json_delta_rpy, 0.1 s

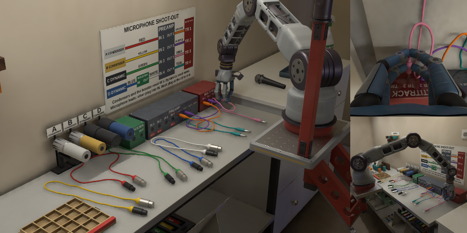R 753 -375 51, -2 6 -100, -6 100 6, 0, tips 19 -4 147, 18 7 147, -18 11 145, -18 -11 145. Base. Camera -308 1359 866, 56 -72 -41, -79 -62 0

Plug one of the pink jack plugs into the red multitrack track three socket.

{"arm": {"position": {"x": 2.2, "y": 0.4, "z": 0.0}}}
